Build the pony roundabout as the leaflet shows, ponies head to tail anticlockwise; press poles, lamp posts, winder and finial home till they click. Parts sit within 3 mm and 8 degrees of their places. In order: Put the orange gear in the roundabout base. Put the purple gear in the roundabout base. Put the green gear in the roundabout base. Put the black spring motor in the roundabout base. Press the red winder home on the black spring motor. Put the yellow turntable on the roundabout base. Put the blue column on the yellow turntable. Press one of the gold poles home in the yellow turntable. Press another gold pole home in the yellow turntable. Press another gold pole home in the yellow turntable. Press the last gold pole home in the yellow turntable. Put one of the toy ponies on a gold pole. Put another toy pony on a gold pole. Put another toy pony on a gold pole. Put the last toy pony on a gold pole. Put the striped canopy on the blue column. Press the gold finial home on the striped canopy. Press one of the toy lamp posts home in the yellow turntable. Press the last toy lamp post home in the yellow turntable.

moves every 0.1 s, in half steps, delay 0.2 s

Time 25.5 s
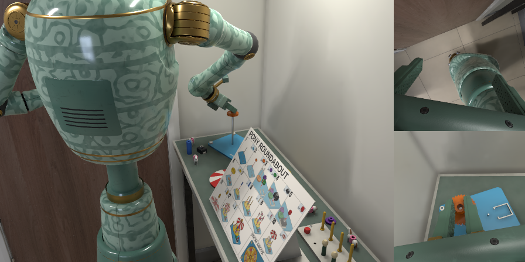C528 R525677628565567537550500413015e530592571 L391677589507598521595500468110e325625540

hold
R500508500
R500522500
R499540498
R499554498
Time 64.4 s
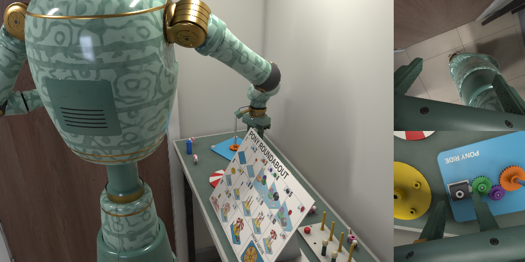C528 R543702598493600495438500578041e543609539 L391677589507598521595500468110e325625540

Re473532488
Re469532489
Re466532493
Re470526496
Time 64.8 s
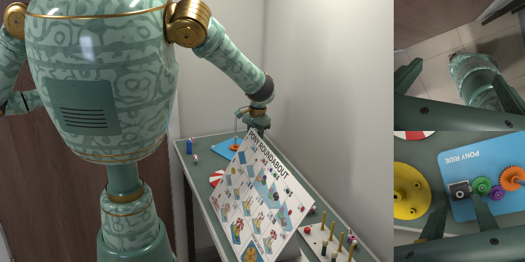C528 R543702598493600495438500578041e538616536 L391677589507598521595500468110e325625540

hold
R500500500
hold
hold
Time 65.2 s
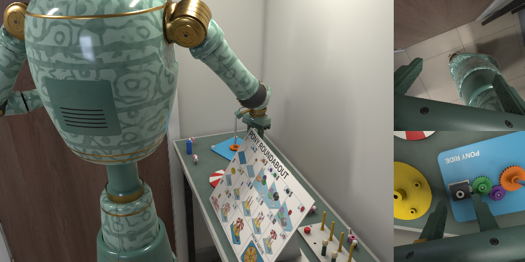C528 R543702598493600495438500578041e532621535 L391677589507598521595500468110e325625540

hold
R502494495500498500500
R504488483498496501500
R511490454495490504500
R520494424492482508500
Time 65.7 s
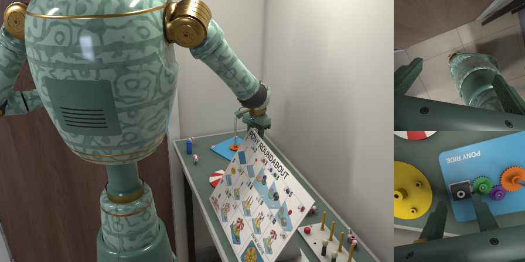C528 R543701597493600495437500578041e533621534 L391677589507598521595500468110e325625540

R524502405491478510500
R525508396491476510500
R525508391489474509500
R525506391489474509500
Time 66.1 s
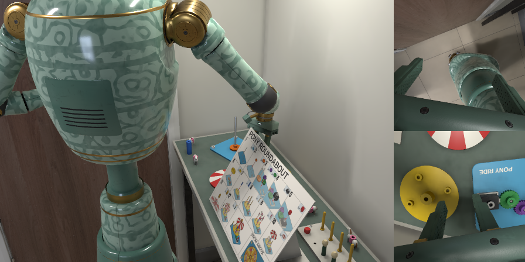C528 R547701580489599488427500569041e538619523 L391677589507598521595500468110e325625540

R525506391489474509500
R527504390486474508500
R529500390486476508500e516474447
R527496390488476507500
